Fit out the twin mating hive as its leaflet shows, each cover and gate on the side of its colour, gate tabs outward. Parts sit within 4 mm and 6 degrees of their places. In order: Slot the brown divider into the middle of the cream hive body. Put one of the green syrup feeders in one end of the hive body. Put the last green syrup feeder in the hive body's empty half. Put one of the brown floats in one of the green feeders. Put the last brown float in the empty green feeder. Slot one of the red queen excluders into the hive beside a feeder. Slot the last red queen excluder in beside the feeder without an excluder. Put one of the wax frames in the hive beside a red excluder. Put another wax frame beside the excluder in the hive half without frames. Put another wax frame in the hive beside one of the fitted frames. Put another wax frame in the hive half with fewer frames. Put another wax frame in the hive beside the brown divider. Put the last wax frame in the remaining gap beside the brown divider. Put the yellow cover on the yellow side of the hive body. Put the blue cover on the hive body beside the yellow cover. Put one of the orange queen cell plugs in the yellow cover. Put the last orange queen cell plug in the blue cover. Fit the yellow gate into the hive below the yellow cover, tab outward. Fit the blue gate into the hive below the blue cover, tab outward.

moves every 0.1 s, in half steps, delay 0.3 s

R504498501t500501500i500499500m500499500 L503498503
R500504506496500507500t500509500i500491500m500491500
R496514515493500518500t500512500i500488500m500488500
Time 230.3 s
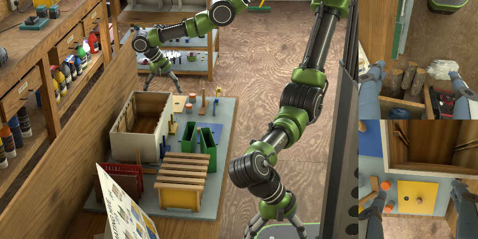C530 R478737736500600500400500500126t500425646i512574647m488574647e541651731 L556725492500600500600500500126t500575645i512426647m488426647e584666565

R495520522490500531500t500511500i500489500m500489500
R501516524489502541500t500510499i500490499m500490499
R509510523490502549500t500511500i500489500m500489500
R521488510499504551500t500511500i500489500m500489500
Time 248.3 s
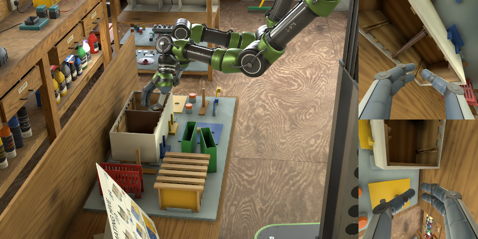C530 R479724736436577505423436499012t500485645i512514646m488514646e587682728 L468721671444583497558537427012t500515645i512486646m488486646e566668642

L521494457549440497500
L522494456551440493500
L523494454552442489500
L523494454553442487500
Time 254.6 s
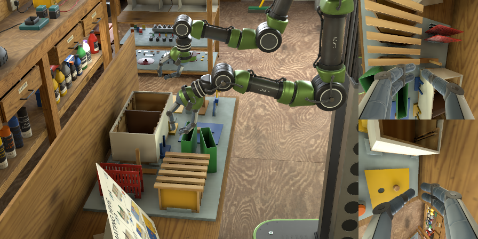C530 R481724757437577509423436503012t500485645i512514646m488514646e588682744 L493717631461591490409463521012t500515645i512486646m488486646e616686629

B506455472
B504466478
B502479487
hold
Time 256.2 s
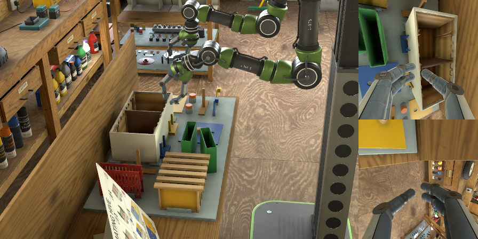C530 R490724803438577516424436512012t500485645i512514646m488514646e595682776 L488716677460591494413463532012t500515645i512486646m488486646e609686660

R512498455497496497500 L513498472500498494500
R519498419493494496500 L521498450499496489500
R524498394491494495500 L527500434497494485500
R528500377490492497500 L533500421497494482500
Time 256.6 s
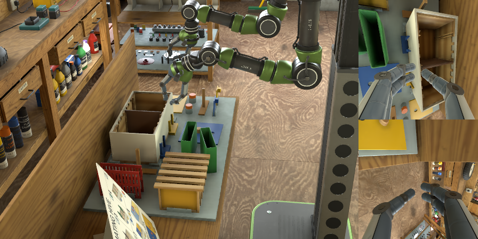C530 R491724800438577515423437512012t500485645i512514646m488514646e596682775 L488716675461592494412465532012t500515645i512486646m488486646e610686660

R531500371488490498500 L536500415498494480500
R531500371487490500500 L537498410498494477500
R531500371487490500500 L538498409498492477500
R529500373487490500500 L538498409498492477500
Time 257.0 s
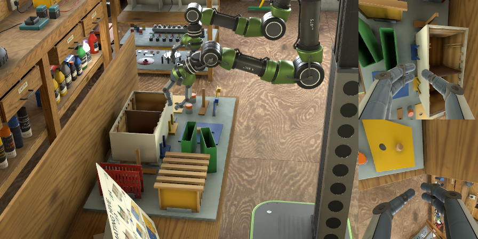C530 R495724780440579508422439512012t500485645i512514646m488514646e600684771 L494717662471595492408474529012t500515645i512486646m488486646e611686661

R529500373487488497500 L537500410498492477500
R529500373488488495500 L535500409498494477500
R531500371487488494500 L536500408498494477500
R531500371487488491500 L538500409498494477500
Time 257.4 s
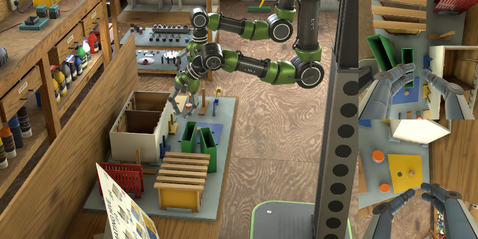C530 R500724756440580499421440511012t500485645i512514646m488514646e605685768 L501717646484598491404487525012t500515645i512486646m488486646e608686662

R531500371487490491500 L538498409498492477500
R528498371488490490500 L537498410500492479500
R528498371488490490500 L537498410500492479500
R526498373486488488500 L534500416498494480500
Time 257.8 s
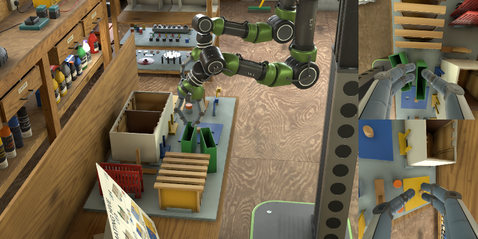C530 R506725733444582489417445510012t500485645i512514646m488514646e604684764 L507717630498599490402501521012t500515645i512486646m488486646e603686661

R529500373486488488500 L532500425497496482500
R529498373488488487500 L525498443499496486500
R529498373492488485500 L519498459499496489500
R529498373494488482500 L511496478
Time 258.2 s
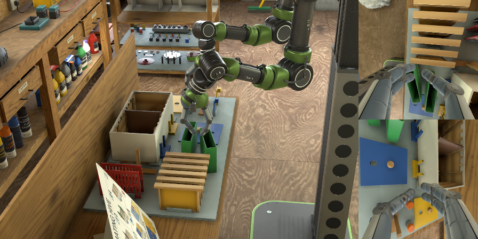C530 R511725710451585480413451508012t500485645i512514646m488514646e600683759 L513717615511599490402512517012t500515645i512486646m488486646e597686657

R528498371496490480500 L508498491
R528498371496490480500
R529498373496490480500 L503498503500500500500
R529498373494490482500
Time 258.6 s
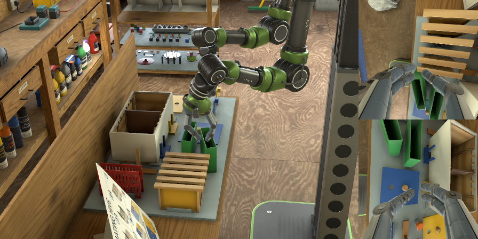C530 R516725686461588474408461504012t500485645i512514646m488514646e593679749 L516717609516598490403517516012t500515645i512486646m488486646e594686655

R528498374493490486500
R528498377492490488500
R527498384491492489500
R523498404492492491500
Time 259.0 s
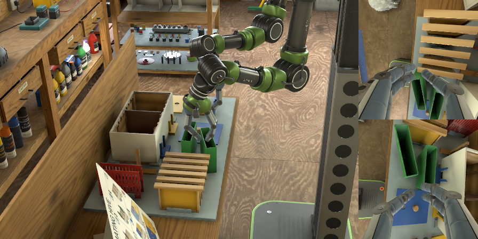C530 R521725663473591470404471499012t500485645i512514646m488514646e585672737 L516717609516598490403517516012t500515645i512486646m488486646e594686655

R518498429
R511498462497496497500
R507498485
hold
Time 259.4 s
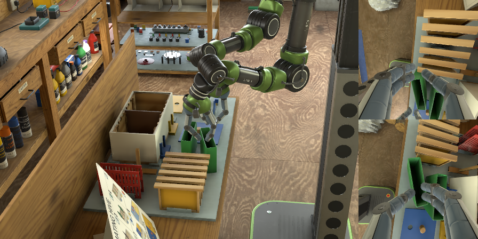C530 R525725645480591465403477496012t500485645i512514646m488514646e580664725 L516717609516598490403517516012t500515645i512486646m488486646e594686655

R503498503
hold
hold
hold
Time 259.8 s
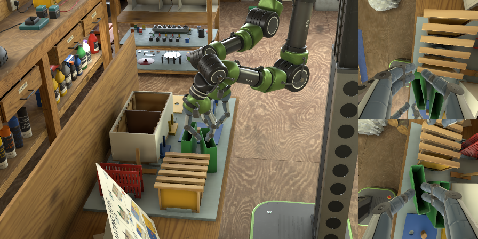C530 R526725643480591464403477495012t500485645i512514646m488514646e579663724 L516717609516598490403517516012t500515645i512486646m488486646e594686655

hold
R502498504
hold
hold
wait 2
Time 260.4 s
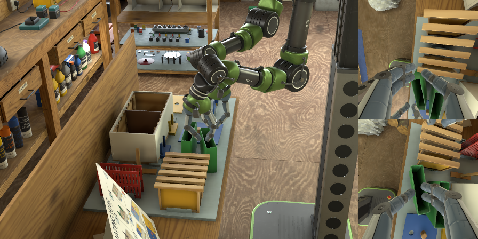C530 R526725643480591464403477495012t500485645i512514646m488514646e579663724 L516717609516598490403517516012t500515645i512486646m488486646e594686655

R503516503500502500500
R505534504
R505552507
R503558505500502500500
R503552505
